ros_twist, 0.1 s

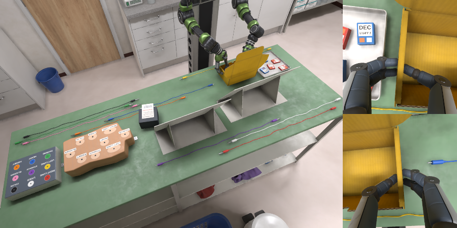R 481 -130 61, 42 0 -91, 0 -100 0, 4, tips 0 -10 145, 12 12 146, -12 12 146. L 490 89 44, 42 -1 -91, -1 -100 1, 5, tips 0 11 128, 12 -10 130, -12 -10 130. Base. Camera 1401 -784 1078, -57 14 -81, 36 93 -9

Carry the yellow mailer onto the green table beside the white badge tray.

right_twist: {linear: {x: 0.000, y: 0.000, z: 0.000}, angular: {x: 0.00, y: 0.00, z: 0.00}}
right_gripper: {position: 0.000}
right_thumb: {thumb_x: 0.000, thumb_y: 0.000, thumb_z: 0.000}
right_index: {index_x: 0.000, index_y: 0.000, index_z: 0.000}
right_middle: {middle_x: 0.000, middle_y: 0.000, middle_z: 0.000}
left_twist: {linear: {x: 0.000, y: 0.000, z: 0.000}, angular: {x: 0.00, y: 0.00, z: 0.00}}
left_gripper: {position: 0.000}
left_thumb: {thumb_x: 0.000, thumb_y: 0.000, thumb_z: 0.000}
left_index: {index_x: 0.000, index_y: 0.000, index_z: 0.000}
left_middle: {middle_x: 0.000, middle_y: 0.000, middle_z: 0.000}
cmd_vel: {linear: {x: 0.000, y: 0.000}, angular: {z: 0.00}}
